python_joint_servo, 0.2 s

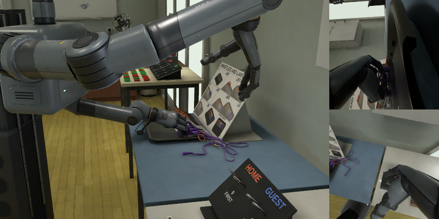R joints 80 49 -44 57 -88 107 -152, 589 -138 385, -62 24 -75, 78 15 -61, 96, tips 17 -13 122, 29 106 123, 6 107 125, -18 107 121. L joints -40 17 0 120 8 -4 -47, 422 413 32, 65 55 -52, -74 61 -28, 0, tips 17 -33 108, 25 -54 109, 6 -44 68, -13 -41 60. Torso joints 657. Base. Camera 597 -975 558, -18 94 -30, 98 18 -1
right.servo_j([1.389, 0.856, -0.764, 0.995, -1.540, 1.868, -2.649])
right.gripper.move(0.096)
right.move_thumb(0.017, -0.013, 0.122)
right.move_index(0.029, 0.106, 0.123)
right.move_middle(0.006, 0.107, 0.125)
right.move_ring(-0.018, 0.107, 0.121)
left.servo_j([-0.699, 0.289, 0.004, 2.087, 0.140, -0.074, -0.822])
left.gripper.move(0.000)
left.move_thumb(0.017, -0.033, 0.108)
left.move_index(0.025, -0.054, 0.109)
left.move_middle(0.006, -0.044, 0.068)
left.move_ring(-0.013, -0.041, 0.060)
torso.move(0.657)
base.move(0.000, 0.000, 0.000)

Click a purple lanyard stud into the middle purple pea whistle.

right.move_index(0.029, 0.106, 0.124)
left.servo_j([-0.700, 0.289, 0.003, 2.086, 0.140, -0.072, -0.823])
left.move_thumb(0.018, -0.035, 0.107)
left.move_index(0.025, -0.052, 0.108)
